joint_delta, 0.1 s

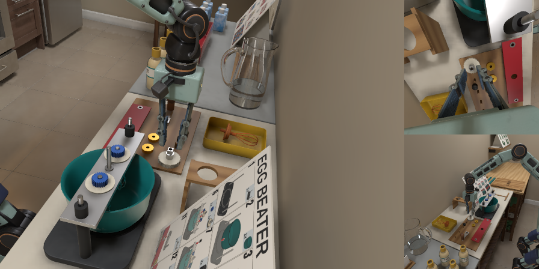R joints 6 48 36 83 -31 59 -52, 582 165 901, 1 0 -100, -100 2 -1, 30. Torso joints 341. Base. Camera 672 -449 1380, -3 81 -59, 98 15 15

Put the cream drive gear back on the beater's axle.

R495513492505493483505499 B500500500
